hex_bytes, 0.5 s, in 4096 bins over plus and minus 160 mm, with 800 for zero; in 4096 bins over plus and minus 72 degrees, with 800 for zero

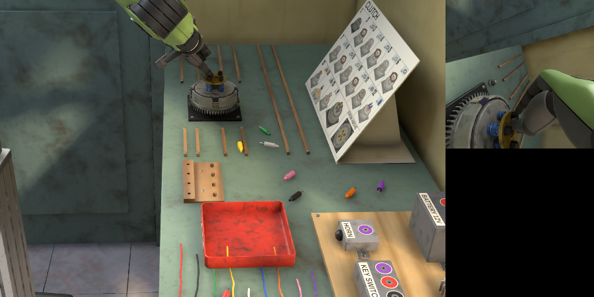R -18 708 1529, 56 80 22, -31 -4 95, 3, tips 15 34 124, 16 58 125, 6 45 63, -10 43 56. Base. Camera 814, 2 53 85, 100 -3 0

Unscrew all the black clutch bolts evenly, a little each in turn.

7958107939548A3A03F048007E08057EE82980D800800800800800800800800800
